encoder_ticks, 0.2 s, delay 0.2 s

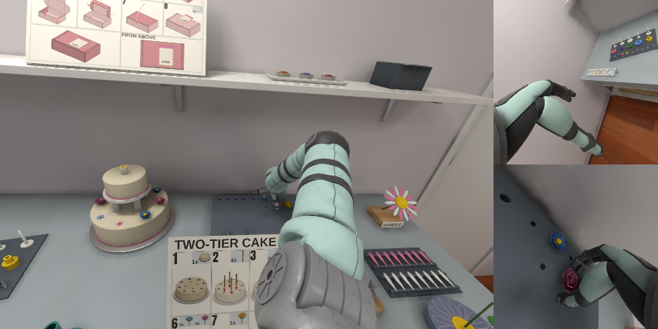R joints 32 106 -89 76 77 -34 95, 203 -791 55, -20 -5 -98, 24 -97 0, 47, tips 12 10 104, 21 69 106, 6 69 105. L joints 15 131 17 98 147 -85 47, 408 364 507, 0 0 -100, -100 0 0, 81, tips 13 10 103, 18 -89 104, 3 -90 105. Torso joints 280. Base. Head -66 27. Camera 76 -85 615, 32 -81 -48, -91 -41 8
2410,3251,1033,2911,2927,1664,3128,47,12,10,104,21,69,106,6,69,105,2216,3537,2246,3162,3718,1079,2586,81,13,10,103,18,-89,104,3,-90,105,280,0,0,2048,1299,2353

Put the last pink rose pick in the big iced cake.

2409,3250,1033,2910,2926,1665,3129,36,12,16,104,20,64,106,6,64,105,2215,3537,2246,3162,3718,1079,2586,81,13,10,103,18,-89,104,3,-90,105,280,0,0,2048,1300,2353
